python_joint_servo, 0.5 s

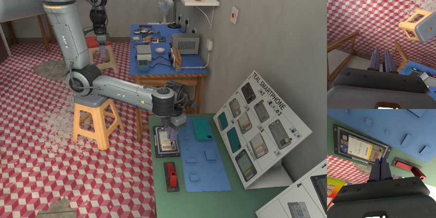R joints 0 2 73 88 -75 -89 -160, 209 -553 86, 0 0 -100, -31 -95 0, 7. L joints 74 18 -102 85 -72 -13 118, 455 70 191, -1 0 -100, 62 79 -1, 15. Torso joints 644. Base. Camera -405 -906 721, 68 44 -58, 56 -83 3
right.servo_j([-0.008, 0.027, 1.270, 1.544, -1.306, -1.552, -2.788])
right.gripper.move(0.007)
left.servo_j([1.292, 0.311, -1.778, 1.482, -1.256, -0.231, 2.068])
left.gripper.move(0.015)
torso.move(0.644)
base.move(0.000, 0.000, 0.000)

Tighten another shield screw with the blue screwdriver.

right.servo_j([-0.035, 0.029, 1.242, 1.542, -1.288, -1.523, -2.774])
right.gripper.move(0.000)
left.servo_j([1.293, 0.313, -1.778, 1.484, -1.256, -0.231, 2.068])
